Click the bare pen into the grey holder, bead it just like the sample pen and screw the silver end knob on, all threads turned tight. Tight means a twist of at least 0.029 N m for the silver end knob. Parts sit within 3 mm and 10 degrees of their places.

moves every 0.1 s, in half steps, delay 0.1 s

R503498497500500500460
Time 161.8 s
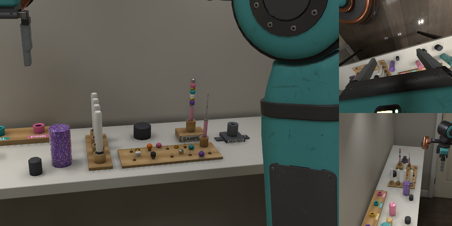C521 R424550430500600500401500483110

R507498502500496500460
R514500507500492500460
R525502518500482500460
R541504531500472500462
R554508541500462500500
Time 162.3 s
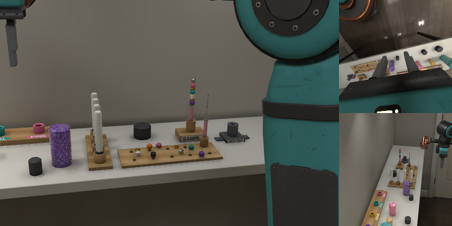C521 R426551432500600500403500477034

R562510547500454500500
R565510550500452500500
R566510552501450502500
R566510552501450502500
R568510551501450502500
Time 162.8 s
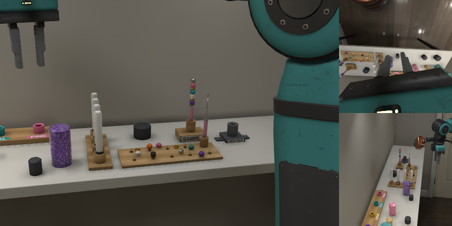C521 R438554442500600500415500447028

R566510552500452500500
R566510552502452499500
R567512553502450499500
R569512552500450500500
R569512552500450500500
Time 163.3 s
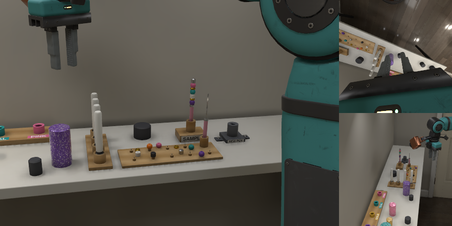C521 R451556453500600500439500421028

R566510552500452500500
R566510552500452500500
R566510552500450500500
R566510552500450500500
R568510551503450500500
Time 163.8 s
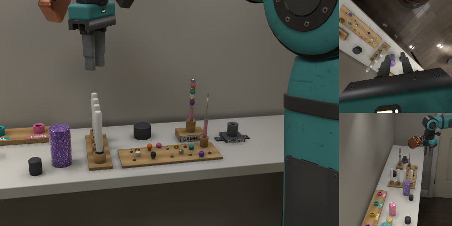C521 R465559464500600499470499405028

R568512551502452499500
R569512552502452499500
R567512553500450500500
R567512553500450500500
R566510552500450500500
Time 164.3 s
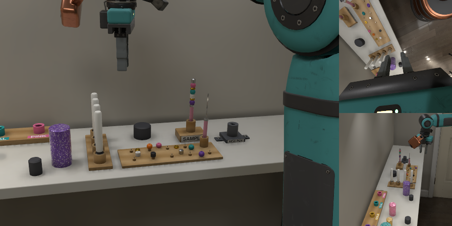C521 R478562475500600500505500400028

R566510552500452500500
R566510552500450500500
R566512552500450500500
R566512552500450500500
R566512552502452499500
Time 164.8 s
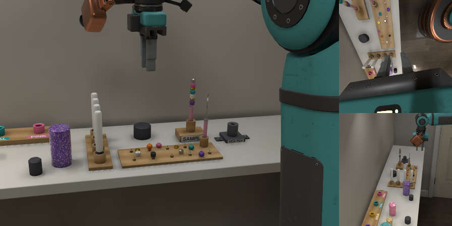C521 R491565486499600500540500408028

R566510552502452499500
R566510552502452499500
R566510552500450500500
R566512552500450500500
R566514552500450500500
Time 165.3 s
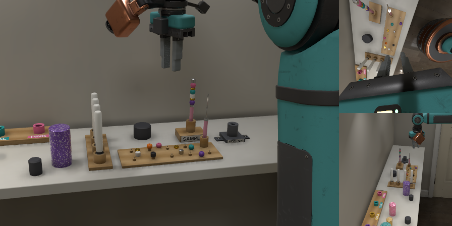C521 R505567497500600500569500428028

R565512550500452500500
R566514552502452499500
R566520552502452499500
R565528550502450499500
R565536550500452500500
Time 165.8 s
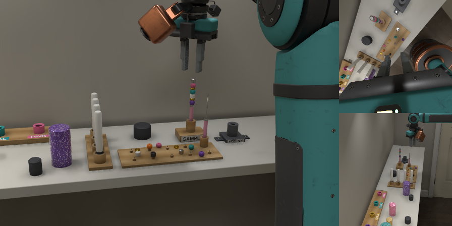C521 R518571508499600500590501456028

R555550545500456500500
R546562537500466500500
R529562523500478497500
R517552512500488497500
R507534502
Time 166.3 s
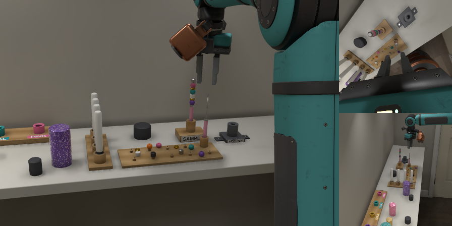C521 R528582517500600500598500481028

hold
hold
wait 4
R500496497
R500494497
hold
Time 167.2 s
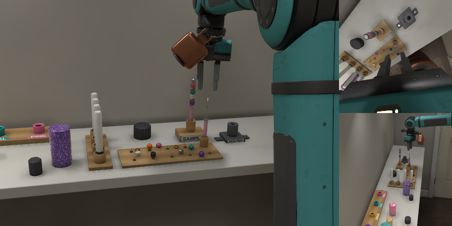C521 R528586517500600500598500482028

hold
hold
R500500497
R500510497500500503500
R500524497
R500548497497500505500
